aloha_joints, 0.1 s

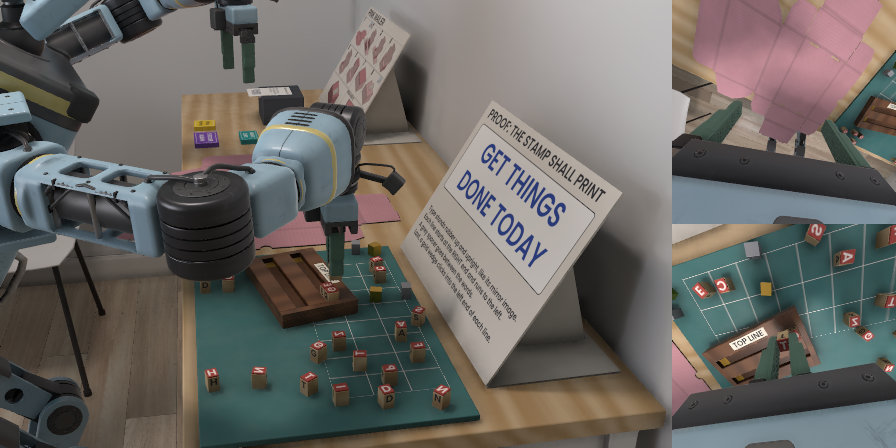R joints 125 60 -89 105 -88 93 -119, 507 -330 84, 1 0 -100, -27 -96 -1, 14. L joints 136 27 -72 87 102 -115 65, 520 137 272, 0 0 -100, 0 -100 0, 110. Torso joints 332. Base. Camera 74 -1271 620, 38 83 -41, 91 -42 1
[2.372, 0.463, -1.252, 1.516, 1.782, -2.000, 1.135, 1.00, 2.179, 1.052, -1.547, 1.833, -1.532, 1.620, -2.086, 0.13, 0.332, 0.000, 0.000, 0.000]

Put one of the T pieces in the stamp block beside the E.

[2.372, 0.462, -1.252, 1.516, 1.782, -2.000, 1.135, 1.00, 2.176, 1.014, -1.553, 1.888, -1.527, 1.607, -2.196, 0.10, 0.332, 0.000, 0.000, 0.000]
